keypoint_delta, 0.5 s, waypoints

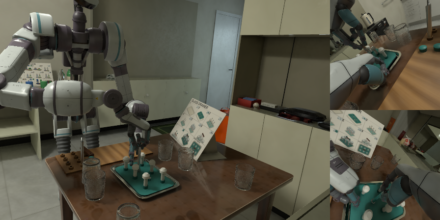R -88 430 1003, 2 100 1, 100 -2 2, 0, tips 21 45 153, 32 69 154, 9 54 87. L -120 548 1141, 0 100 -4, -14 4 99, 0, tips 45 -95 117, 40 -136 150, 8 -50 80. Base. Camera 572, 2 24 97, 100 -7 0

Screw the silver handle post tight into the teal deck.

R501500499500501501500501501t503527490i496479491m500500494 L500511496500499515500502515t500500500i499516504m500500500 B500500500
